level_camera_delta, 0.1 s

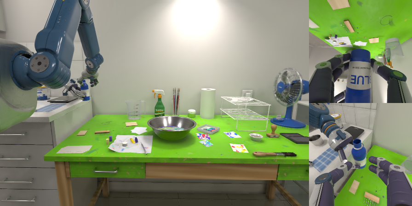R -415 113 1137, -45 58 68, 83 0 55, 38, tips 0 -28 146, 12 27 147, -12 27 146. L -452 197 1187, 81 58 -9, 11 0 99, 39, tips 0 28 145, 12 -29 146, -12 -27 146. Camera 419, 0 20 98, 100 0 0

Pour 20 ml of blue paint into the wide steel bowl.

R497504502500500500527t500485500i500515500m500515500 L500499500500500500485t500468487i500528490m500528489
